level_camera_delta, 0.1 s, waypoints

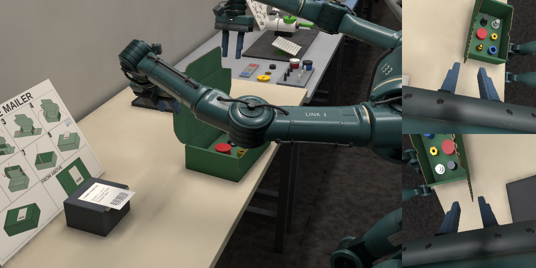R 93 495 1491, -7 98 -18, -89 1 46, 34. L -84 524 1152, 29 82 50, 89 -3 -46, 34. Base. Camera 752, 0 46 89, 100 1 0

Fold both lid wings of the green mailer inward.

R491499504501501500500 L490499505500498501500 B500500500
